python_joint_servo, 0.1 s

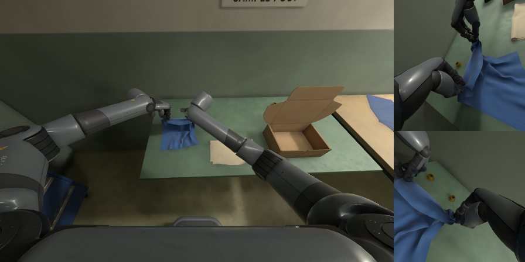R joints 42 12 -45 75 13 -67 44, 671 11 128, 1 1 -100, 99 16 1, 0, tips 14 41 124, 24 50 125, 6 49 125, -13 47 121. L joints 54 56 -67 87 77 -39 -2, 660 179 122, 0 0 -100, -73 68 0, 0, tips 15 -40 124, 24 -53 126, 6 -51 125, -13 -48 121. Torso joints 736. Base. Head 0 52. Camera 125 0 684, 61 0 -79, 0 -100 0
right.servo_j([0.741, 0.215, -0.777, 1.314, 0.233, -1.172, 0.776])
right.gripper.move(0.000)
right.move_thumb(0.014, 0.041, 0.124)
right.move_index(0.024, 0.050, 0.125)
right.move_middle(0.006, 0.049, 0.125)
right.move_ring(-0.013, 0.047, 0.121)
left.servo_j([0.946, 0.980, -1.173, 1.526, 1.345, -0.678, -0.036])
left.gripper.move(0.000)
left.move_thumb(0.015, -0.040, 0.124)
left.move_index(0.024, -0.053, 0.126)
left.move_middle(0.006, -0.051, 0.125)
left.move_ring(-0.013, -0.048, 0.121)
torso.move(0.736)
base.move(0.000, 0.000, 0.000)
head.move(0.001, 0.908)

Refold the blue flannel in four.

right.servo_j([0.753, 0.204, -0.787, 1.253, 0.241, -1.114, 0.757])
right.move_thumb(0.022, 0.076, 0.106)
right.move_index(0.022, 0.027, 0.114)
right.move_middle(0.006, 0.039, 0.119)
right.move_ring(-0.012, 0.048, 0.121)
left.servo_j([0.928, 1.000, -1.205, 1.563, 1.291, -0.636, 0.029])
left.move_thumb(0.022, -0.075, 0.106)
left.move_index(0.022, -0.028, 0.113)
left.move_middle(0.006, -0.041, 0.119)
left.move_ring(-0.012, -0.048, 0.120)
